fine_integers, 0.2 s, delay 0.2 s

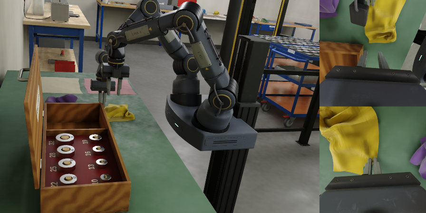R 481 -161 15, 0 14 -99, 100 -1 0, 5. L 461 -7 138, 0 0 -100, -100 1 0, 31. Base. Camera 723 1292 616, -32 -87 -37, -95 30 12
48058,-16066,1478,-21575,-21366,-1539,496,46132,-657,13754,-22115,22304,25,3133,0,0,0

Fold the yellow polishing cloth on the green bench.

47996,-16140,1691,-21569,-21340,-1506,0,46143,-673,13751,-22114,22304,29,3133,-2,3,-1
